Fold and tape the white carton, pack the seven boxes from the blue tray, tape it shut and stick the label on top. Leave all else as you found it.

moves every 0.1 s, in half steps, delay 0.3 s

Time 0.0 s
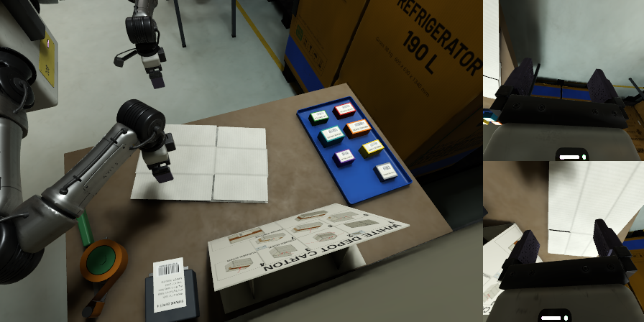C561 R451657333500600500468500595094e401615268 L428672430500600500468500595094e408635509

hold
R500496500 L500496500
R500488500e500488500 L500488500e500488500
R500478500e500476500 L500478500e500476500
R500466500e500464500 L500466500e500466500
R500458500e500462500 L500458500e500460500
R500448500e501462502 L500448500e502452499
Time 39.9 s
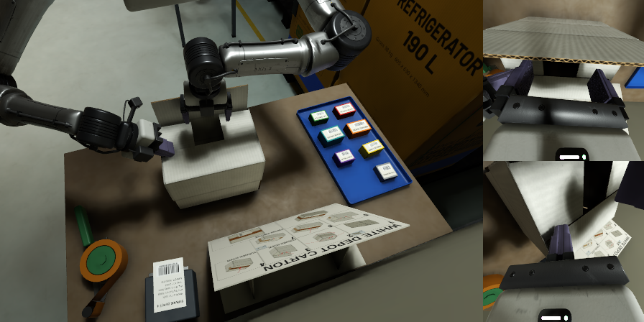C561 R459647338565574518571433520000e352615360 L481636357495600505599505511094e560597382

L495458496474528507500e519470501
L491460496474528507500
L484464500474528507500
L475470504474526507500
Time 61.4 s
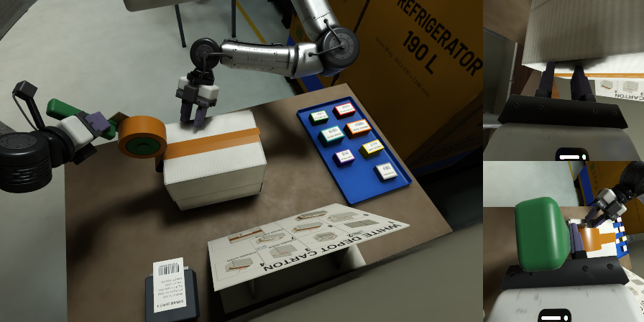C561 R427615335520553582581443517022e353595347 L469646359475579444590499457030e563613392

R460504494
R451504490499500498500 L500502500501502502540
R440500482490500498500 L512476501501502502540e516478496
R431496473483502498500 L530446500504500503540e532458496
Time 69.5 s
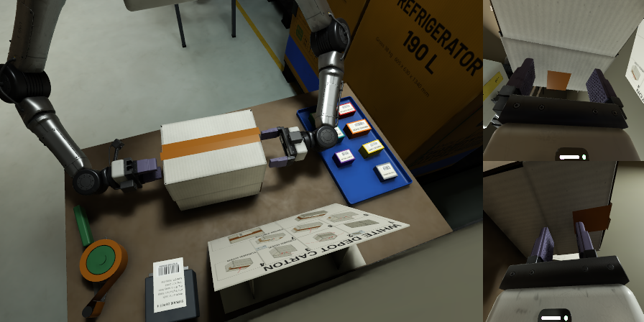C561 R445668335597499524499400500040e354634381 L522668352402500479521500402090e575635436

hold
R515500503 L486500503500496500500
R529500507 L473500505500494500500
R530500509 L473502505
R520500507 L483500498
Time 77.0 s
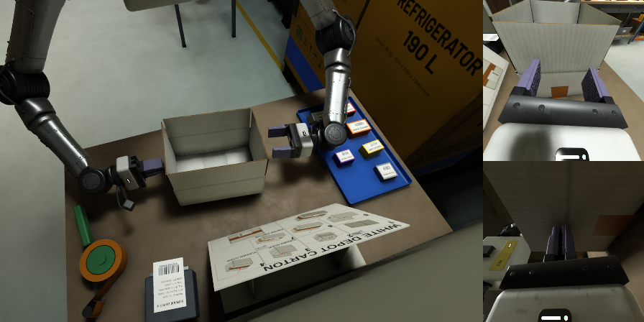C561 R447670339595501531507597477000e354633379 L526663356400504493494518598072e579631435

R496492502467484493500 L527474504473526487500
R496492500467484493500 L530478502473526487500
R496492500467486493500 L535484502475524486500
R497492499465486494500 L538490500475524486500
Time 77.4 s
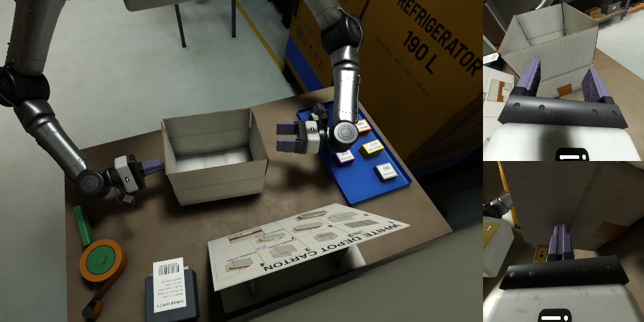C561 R446668339591505542515588455000e355632377 L530656356401512510514537592072e581627430

R496492500465484494500 L541494501475526486500
R496492500467484493500 L543498500475526486500
R496492497467484493500 L543502500476526485500
R497494499467484493500 L545508499475526484500
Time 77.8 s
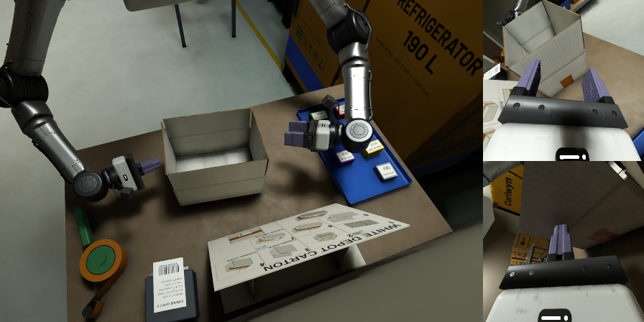C561 R446666339586512549526573437000e356631375 L537652357406525524533551579072e584621425

R496494500468486495500 L544510497475526484500
R496494500468486495500 L546510496477528483500
R495494498465484494500e493486488 L546510498477528483500
R495494496465484494500 L548510497477526483500e511470483
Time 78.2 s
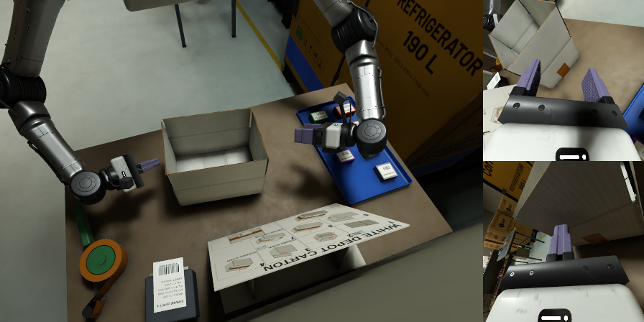C561 R445665339581521555537554425000e356630372 L547653357415540535553559561072e585617421

R496492497467484493500 L550510496479526482500e516462483
R496494497467484493500 L551510498479528482500e514464483
R495494496467484493500 L551510498479528482500
R494494497467486493500 L552510495482528483500
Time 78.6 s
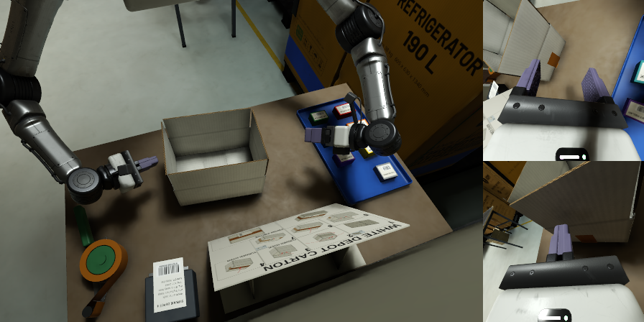C561 R444663339576531557548532418000e355627370 L556655356429556542570560538072e586612417

R495494498467486493500 L554510494482528483500
R496494497465484494500 L554510494482530483500
R495494496465484494500 L554510496482530480500
R494494494467484493500 L556508495483530482500
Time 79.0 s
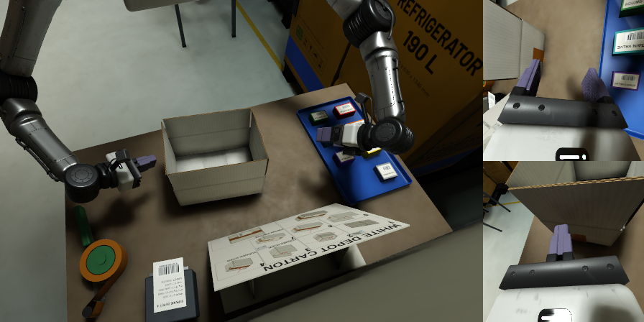C561 R443662338572541556558509419000e354626369 L567657356446570546583554514072e588606414

R494494494467486493500 L556510495483530482500
R495494496467486493500 L558510494484530483500
R495496496467484493500 L558508494486532483500
R494496494468484495500 L560508493486532483500
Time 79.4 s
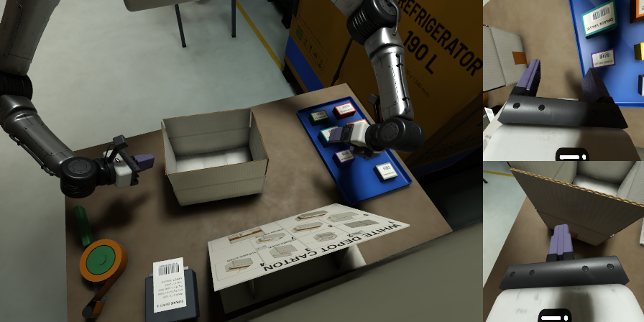C561 R442661338568550553566489426000e352624369 L577659355463581546589545492072e589602413

R496494493467486493500 L560508493486534483500
R494494494467486493500 L562510492489534483500
R494494494465484494500 L560510493490534485500
R494494494465484494500 L562508492491534487500
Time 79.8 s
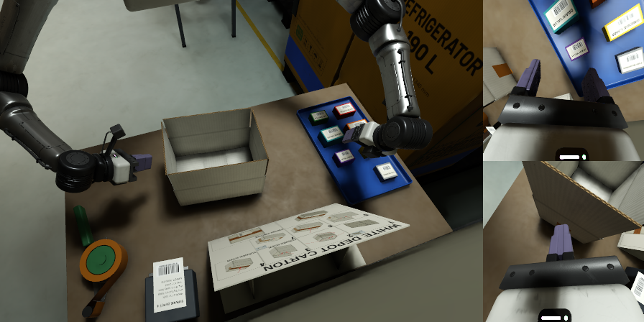C561 R441660336565560547573467441000e350622369 L591661353487590542589530465072e591600413

R496494493467484493500 L564508493491536487500
R496494493467486493500 L562512492492536489500
R495494491467486493500 L560518493492536489500
R494494492467484493500 L556526495493538490500
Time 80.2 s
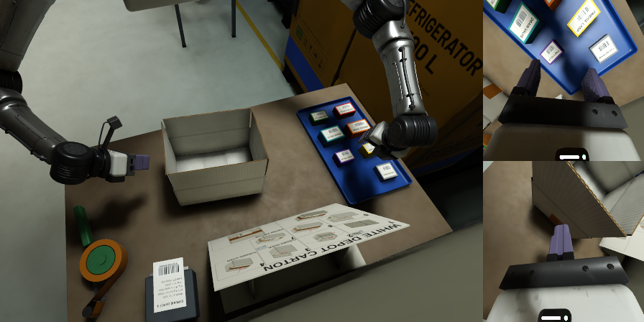C561 R440659335564566539576452457000e348620369 L602663352504593537581519444072e592598413

R494494494467484493500 L553532497494538492500
R494494494467486493500 L545540499492538493500
R494494494466486496500 L538546500493538495500
R495492491465484494500 L532552501494538497500
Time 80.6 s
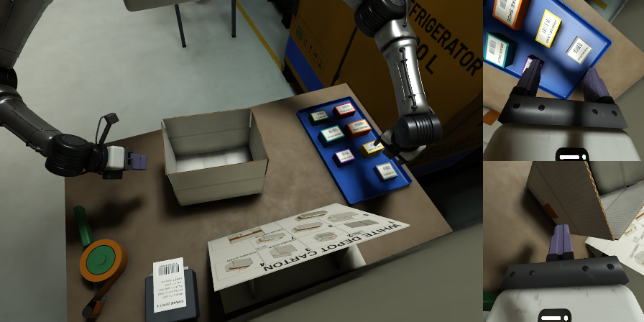C561 R439657333564571529577440479000e345618371 L615666351520594528565509424072e593597414

R497492490469486494500 L523552501492534498500
R497496495482492496500 L512534501495522498500
hold
hold
